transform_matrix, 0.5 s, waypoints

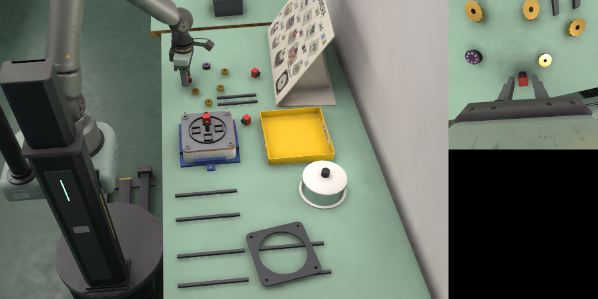R 250 -348 826, 0 1 -100, -98 19 0, 38. Base. Camera -1079 -398 1912, 67 -3 -74, -8 -100 -3
matrix: -0.192 -0.981 -0.001 0.250 -0.981 0.192 0.006 -0.348 -0.006 0.002 -1.000 0.826; gripper: 0.038
base: 0.000 0.000 0.000

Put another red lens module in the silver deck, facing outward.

matrix: -0.193 -0.981 0.000 0.250 -0.981 0.193 0.006 -0.348 -0.006 0.001 -1.000 0.825; gripper: 0.000
